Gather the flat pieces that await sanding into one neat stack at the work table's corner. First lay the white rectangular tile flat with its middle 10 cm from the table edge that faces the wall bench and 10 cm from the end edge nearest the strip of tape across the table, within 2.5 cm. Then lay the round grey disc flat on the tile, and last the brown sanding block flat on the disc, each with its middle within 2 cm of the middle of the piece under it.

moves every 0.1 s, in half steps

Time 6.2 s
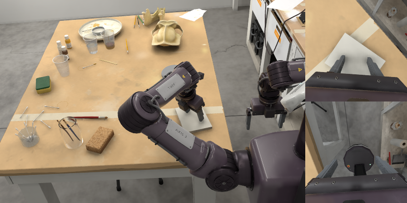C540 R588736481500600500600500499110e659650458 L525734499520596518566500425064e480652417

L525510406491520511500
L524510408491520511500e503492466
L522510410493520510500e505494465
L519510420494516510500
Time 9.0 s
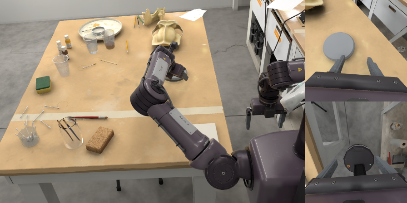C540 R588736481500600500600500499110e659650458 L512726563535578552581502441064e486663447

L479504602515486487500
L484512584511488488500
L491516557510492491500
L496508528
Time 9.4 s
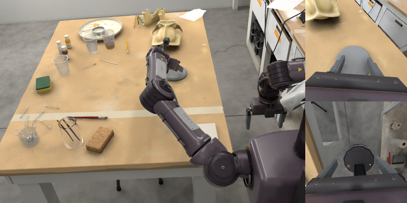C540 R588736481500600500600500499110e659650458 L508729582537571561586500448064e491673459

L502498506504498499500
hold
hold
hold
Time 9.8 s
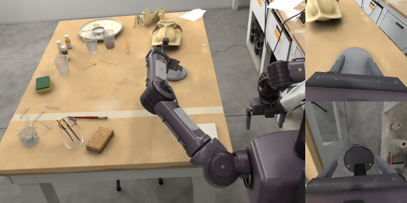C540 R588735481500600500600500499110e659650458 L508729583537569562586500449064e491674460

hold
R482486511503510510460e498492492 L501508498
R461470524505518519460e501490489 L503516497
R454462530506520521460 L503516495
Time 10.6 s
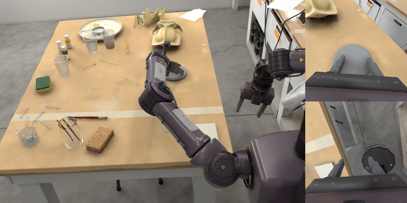C540 R573724492478597510594524475070e659650458 L510732579539570560584500445064e489673458

R451462533507522525500 L520510424486526510500
R453462532507522525500 L524510410485530513500
R455460532507522523500 L526510403485532513500
R457462531506522521500 L528510401485534515500
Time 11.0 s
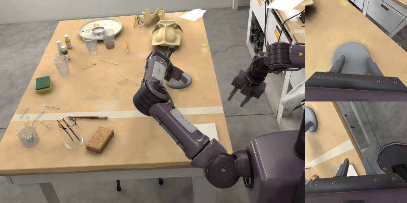C540 R562715500463591519582542461042e659652460 L514732561545578544570500428064e486666450

R460468528505518519500 L527510399487534514500
R478480517503510512500 L527510399488534516500e505458467
L527510399488534516500e512456470
L526510401488532516500e508468471
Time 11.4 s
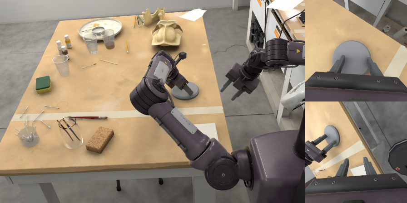C540 R556711504457587525575550456042e657653461 L520732540545586526549501413064e486657441

L526510401490532517500e502478470
L526510401492534517500e498484471
L524510402492532517500e497488474
L521510415494528516500e496492478
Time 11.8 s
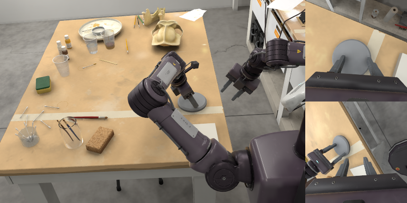C540 R556711504457587525575550456042e657653461 L525732520539592511527501404064e485652433

L518510431496524514500
L511510457
L503510482499504502500
hold
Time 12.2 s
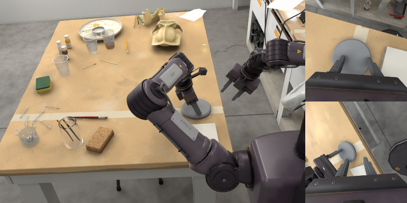C540 R556711504457587525575550456042e657653461 L527733511534594506517500401064e485651430

hold
L495508489
L491508482
L489508476
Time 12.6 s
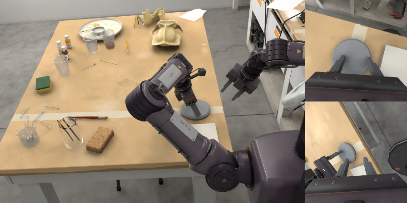C540 R556711504457587525575550456042e657653461 L526733509534594506517500401064e484651428

L490508478
L494508485
hold
hold
L501496496
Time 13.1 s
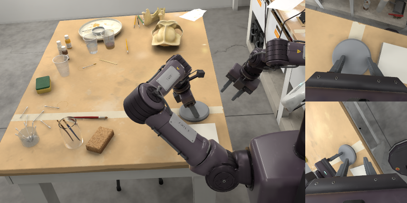C540 R556711504457587525575550456042e657653461 L525733507534594506517500401064e483651426

R498502499 L497484497499502502500
R479514498 L482472503502514506500e514490513
R456528498 L463468510501526510500e522490525
R435538500 L449480519499530513500e530490539
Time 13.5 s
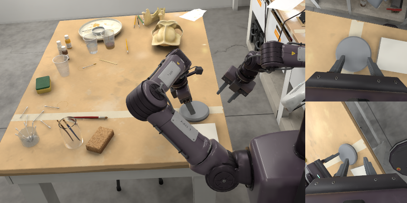C540 R551714504457587525575550456042e652654462 L520728508531595502506501400064e486649428

R429544499 L444490522499532513500e533490545
R439540499 L445496520501530510500e533494543
R456528498 L456498515500526508500e529498537
R478512496 L477498507500516506500e518500526
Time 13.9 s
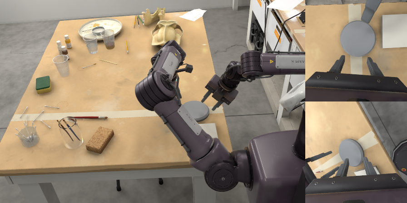C540 R537723504457587525575549456042e639658465 L508727514524597496484500401064e492648436

hold
hold
hold
hold
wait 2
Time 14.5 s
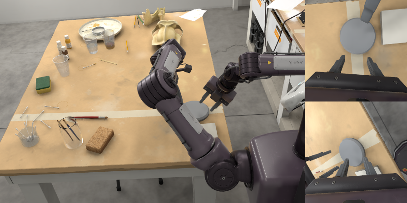C540 R536724504457587525575550456042e638658465 L507727514522597496481500402064e493648437

R503498497
hold
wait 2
R501516498 L501516498
R499532498 L501532498e479528514
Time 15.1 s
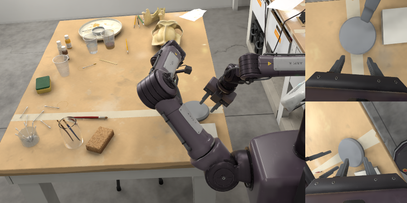C540 R536726504457587525575550456042e638658465 L507729514522597496482500402064e493648437

R499538498 L501538498e471536516
R499534498 L501536498e475532515
R499528498 L503526497
R500518500 L505516496
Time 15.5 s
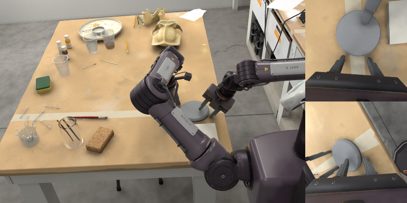C540 R535733504457587525575550456042e638662467 L507737514522597496482500402064e487654439

R496506501 L511506495
R491502505 L517502495
R486502508 L520502496
R484500509 L518500497
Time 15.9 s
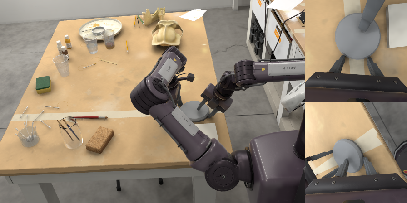C540 R534733505458587524575548456043e635662467 L510737513521598496482500402065e487655439

R490486507 L516488498
R489472505 L513474496
R490460503 L512466492
R491460498 L514466490
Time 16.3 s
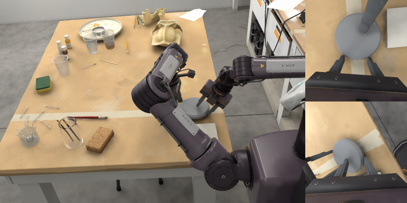C540 R533729506459588524576547455045e634660466 L510732514521598496483500402066e488653439

R492472500504500507507 L514478492
hold
hold
hold
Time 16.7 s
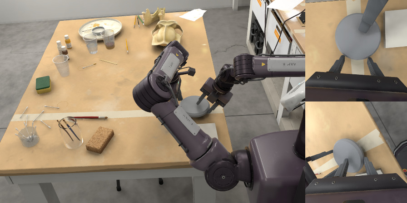C540 R533727506459588524576548455045e634659465 L510730514520598497483500402065e489652438

hold
hold
hold
hold
R494494479504496505500 L515498465499498496500
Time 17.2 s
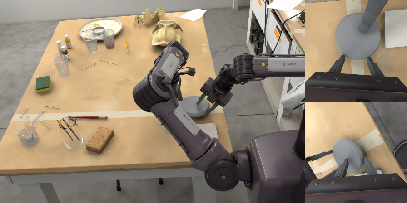C540 R534727505459588524576548456045e634659465 L510730513520598497483500401065e489652438

R499494452504490505500 L519498436499492496500
R501490439504488507500 L521496421499490496500
R501492437502488508500 L521496419499490496500
R499494438502486506500 L521498421499490496500e468514440
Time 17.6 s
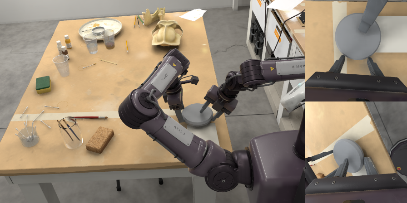C540 R536727492457588521580548463045e639657465 L511730497520598500492501400066e479655425

R499494440502486506500 L522500423496490495500e478506438
R499492438502486506500 L522498423496490495500e484504436
R499494438502486506500 L521498421498490494500e485508434
R498494436502486508500 L521498421499490496500e485514434
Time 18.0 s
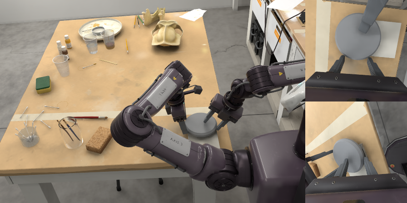C540 R538727478456588516583547471045e643656464 L513730482521598502502501400066e475656410

R499496438500488508500 L522500425499490496500e490516436
R496500451500490506500 L520506438496492495500e491518453
R492506465500492506500 L517512456496496495500
R489510482 L514516477
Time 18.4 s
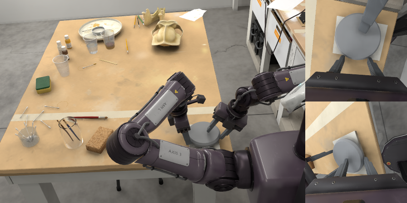C540 R539729469455588513585547476045e645656464 L514732470520598502508501400066e473660398

R488510495 L514514490
R489502499 L513508494
hold
hold
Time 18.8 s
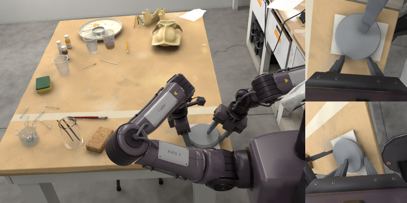C540 R539730468454588513585547476045e645657465 L514734470520598502508500400066e472661398

R495496497 L507500494e501500498
R501496496 L501500496e504494493
R507496496 L496498495e507488490
R513494494501500504514 L490494494e509486489
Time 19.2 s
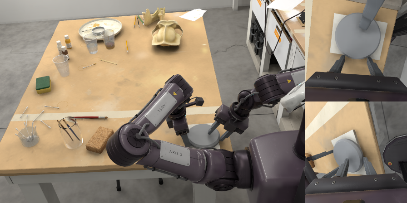C540 R540730468452587513583550477042e647657465 L513734470522598502507500400064e473660396

R511486495 L491482496e510486491
R510474499 L495472497500498500526e513486494
R532470512 L480458502499488502500e519478495
R558472523500500500486 L459450503496478507500
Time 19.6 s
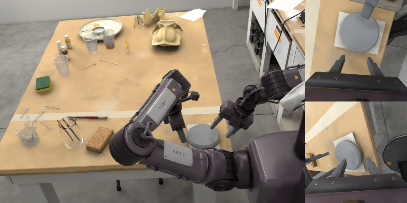C540 R545725470452586513583550477056e652656464 L509726470521598502514499401064e476656394

R578470532 L443454506494472508500
R586468538 L429466508494470508500
R586466538 L422478510493468510500
R583468535 L419488508493466510500
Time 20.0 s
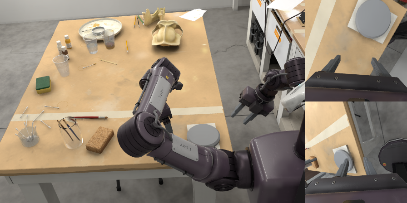C540 R564718478451586513583551477042e671657460 L493720473514599501537496407090e482649394

R571472532 L415494508493466510500
R557478523 L409498509493466512500
R532488512 L405500510493464512500
L403500509493464510500
